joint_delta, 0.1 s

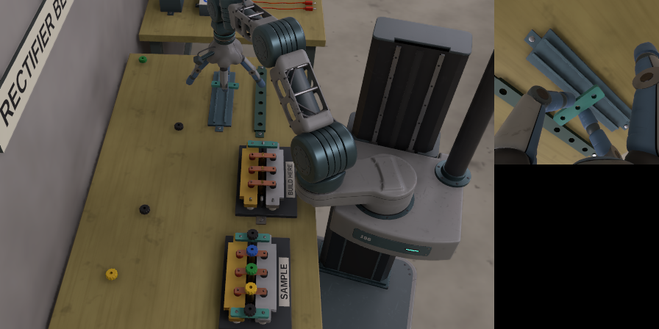R joints 68 67 46 64 0 69 30, -229 -505 77, -1 0 -100, -97 -25 1, 14, tips 0 -16 157, 107 0 151, 0 17 157, -107 0 151. Torso joints 587. Base. Camera 959 -83 1122, -64 -19 -75, -30 96 1

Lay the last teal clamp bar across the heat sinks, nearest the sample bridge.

R409586429601500470490486t500509496i493500504m500487493r506500503 B500500500
